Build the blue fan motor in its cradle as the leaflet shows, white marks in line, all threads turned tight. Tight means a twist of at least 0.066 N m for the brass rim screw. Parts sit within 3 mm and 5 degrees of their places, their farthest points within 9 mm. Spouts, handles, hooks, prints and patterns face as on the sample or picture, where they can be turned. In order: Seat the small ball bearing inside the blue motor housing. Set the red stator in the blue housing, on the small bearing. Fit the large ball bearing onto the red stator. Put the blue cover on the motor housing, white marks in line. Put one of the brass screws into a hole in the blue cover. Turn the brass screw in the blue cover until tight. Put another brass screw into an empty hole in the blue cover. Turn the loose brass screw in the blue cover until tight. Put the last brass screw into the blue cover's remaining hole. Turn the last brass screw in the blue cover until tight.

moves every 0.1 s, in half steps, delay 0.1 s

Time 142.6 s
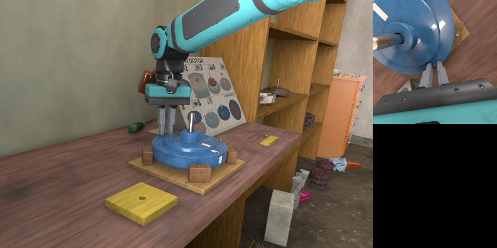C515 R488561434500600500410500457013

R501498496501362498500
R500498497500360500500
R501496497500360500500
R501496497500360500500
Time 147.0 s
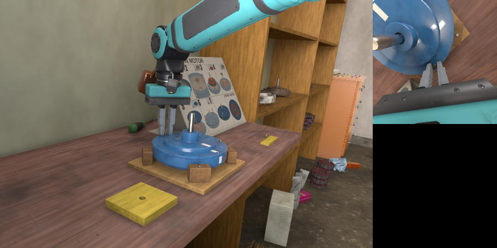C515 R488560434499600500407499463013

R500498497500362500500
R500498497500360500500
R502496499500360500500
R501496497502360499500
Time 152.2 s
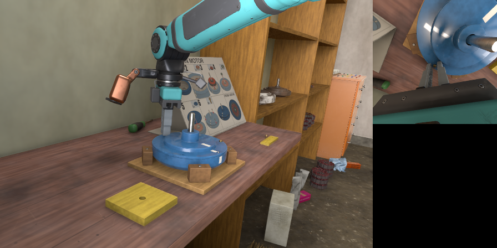C515 R488560434499600501534501406013

R501498498501358498500
R501498498501358498500
R500498497500362497500
R501498497501370497500
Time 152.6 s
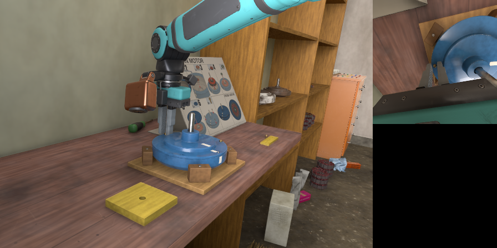C515 R488561434499600501589501455013

R499496498499386498500
R500496498500420500500
R500496498500454500500
hold
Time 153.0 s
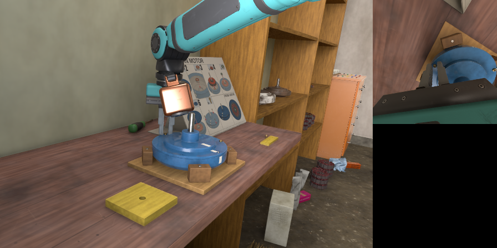C515 R488560434499600501599501516013

hold
hold
R500498498
R500498498500506500487
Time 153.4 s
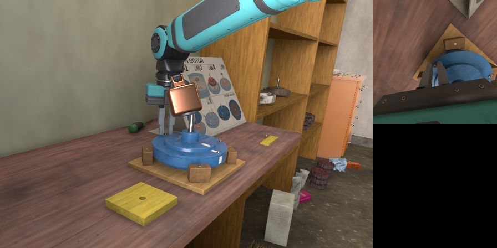C515 R488560434499600501597501525013

R500498498500532500500
R500498498500564500500
R500498498500598500500
R500498498500620502500
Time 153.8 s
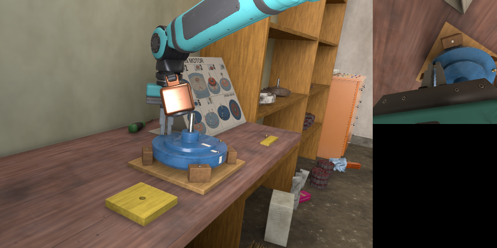C515 R488560434500600501600500506006

R500498498500632502500
R500498498500638502500
R501498497499640503500
R501498497499640503500
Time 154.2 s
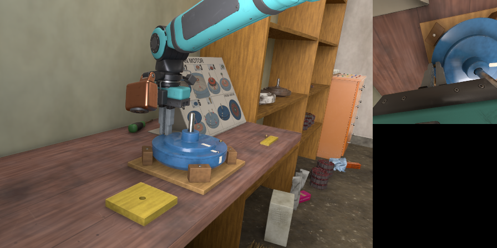C515 R488561434500600501581500441006

R500498497500640503500
R500498497500640503500
R501498498499640502500
R501498498499640502500
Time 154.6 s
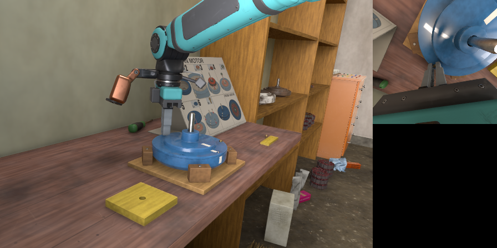C515 R488561434500600500528500404006

R500498498500640502500
R500496498500642500500
R501496498500642500500
R501496497500640500500
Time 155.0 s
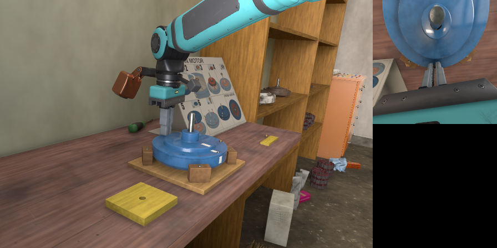C515 R488561434499600500455500411006

R500496497501630502500
R500496497501614501500
R499496497500580500500
R501496498500540500510
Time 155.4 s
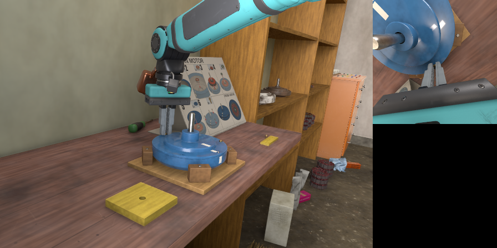C515 R488561434499600501405499468006

R501496498500488500506
R500498498500442500500
R500498498500404498500
R501498496503380499500
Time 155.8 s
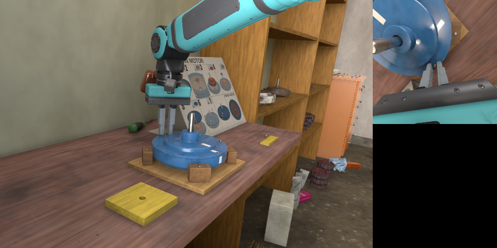C515 R488560434499600500407500463012

R502498496503368499500
R501496496500362500500
R500496497500360500500
R499498498500360500500
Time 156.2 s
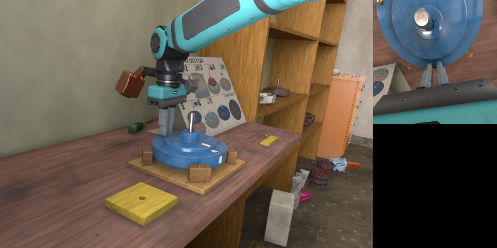C515 R488560434500600501452501412012

R499498498500360500500
R502498498502360500500
R502498498502360498500
R502498498500358498500
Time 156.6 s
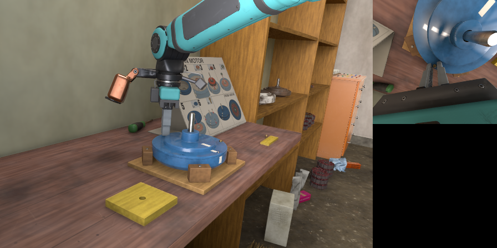C515 R488561434499600501525501403012

R501496498501358498500
R499496497501358498500
R500496497501360499500
R500498497502362499500
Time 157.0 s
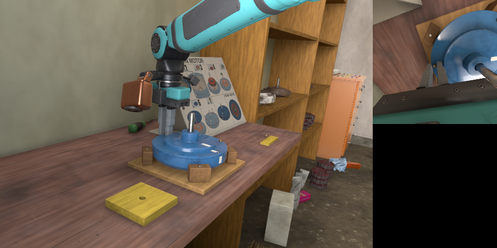C515 R488560434499600501585501447012

R501498497501370497500
R499498498499386498500
R500498498500420498500
R500498498500454500500
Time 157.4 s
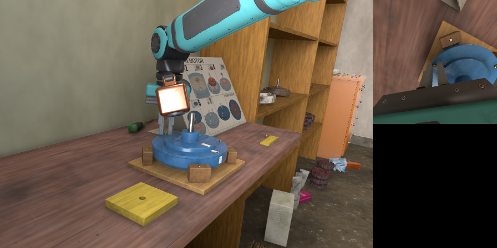C515 R488561434499600501599501511012

hold
hold
hold
hold
